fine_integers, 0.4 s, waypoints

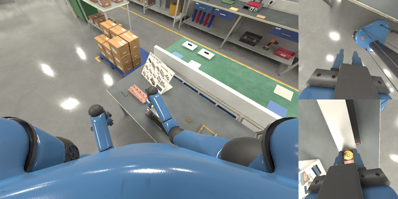R 485 -20 142, 0 0 -100, -64 77 0, 31. L 324 304 179, 0 0 -100, -60 -80 0, 30. Base. Head 0 60. Camera 96 0 928, 50 0 -87, 0 -100 0
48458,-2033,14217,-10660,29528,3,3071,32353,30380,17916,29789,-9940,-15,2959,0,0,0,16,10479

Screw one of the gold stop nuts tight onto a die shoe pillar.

48499,-2037,14101,-10662,29529,2,4071,32382,30373,17909,29789,-9941,-20,2959,-3,-10,-1,22,10478
